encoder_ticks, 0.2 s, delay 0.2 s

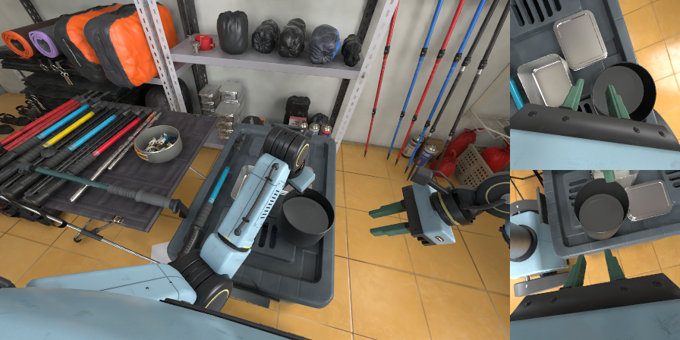R joints 20 48 -23 116 -100 83 -49, 381 -200 621, 6 58 -81, 100 -5 4, 35. L joints 22 -16 -23 99 -7 -103 168, 468 -1 597, 35 -15 -93, -57 -82 -9, 41. Torso joints 19. Camera 98 19 1050, 65 16 -74, 24 -97 0
2270,2594,1787,3368,914,2995,1486,35,2294,1862,1786,3172,1967,880,3958,41,19

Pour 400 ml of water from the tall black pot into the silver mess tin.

2270,2594,1787,3368,914,2995,1486,32,2265,1873,1792,3134,1967,948,3952,41,19
